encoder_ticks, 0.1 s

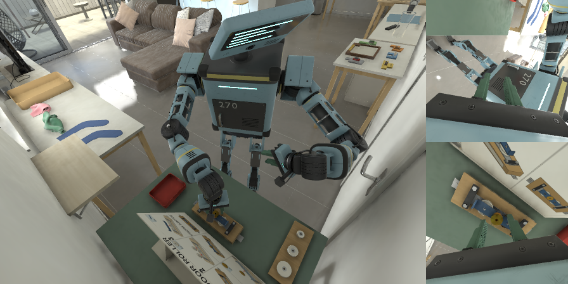R joints 86 1 -77 55 -112 91 28, 560 -8 80, 2 -1 -100, 40 -92 1, 44. L joints 69 44 -43 100 -54 101 28, 370 165 257, -51 -65 -56, -27 -50 82, 30. Torso joints 497. Base. Camera 891 150 877, -65 -25 -72, -27 96 -9
3030,2064,1174,2678,779,3079,2368,44,2830,2544,1562,3186,1429,3199,2364,30,497,0,0,2048

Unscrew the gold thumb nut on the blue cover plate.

3020,2054,1169,2653,774,3068,2379,44,2833,2548,1537,3200,1312,3166,2344,30,497,0,0,2048
